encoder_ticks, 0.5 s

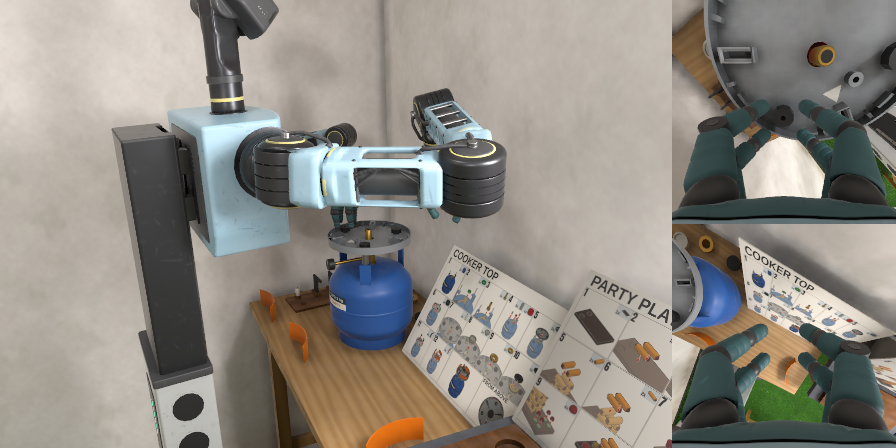R joints 87 47 -76 117 -98 90 -45, 461 -117 1120, 25 12 -96, 42 -91 0, 32, tips 19 -24 131, 19 24 131, -19 24 131, -19 -24 131. L joints 41 62 -44 123 72 -101 104, 398 257 1009, 0 -1 -100, -58 -81 0, 30, tips 19 23 131, 19 -23 131, -19 -23 131, -19 23 130. Torso joints 789. Base. Camera -209 -1041 1466, 39 87 -31, 90 -42 -5
3036,2578,1179,3384,932,3068,1540,32,19,-24,131,19,24,131,-19,24,131,-19,-24,131,2511,2755,1547,3443,2871,902,3234,30,19,23,131,19,-23,131,-19,-23,131,-19,23,130,789,0,0,2048

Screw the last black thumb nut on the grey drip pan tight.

3036,2578,1179,3384,931,3068,1540,31,19,-23,132,19,23,131,-19,24,131,-19,-24,131,2509,2761,1548,3450,2871,901,3237,30,19,23,131,19,-23,131,-19,-23,131,-19,23,131,789,0,0,2048
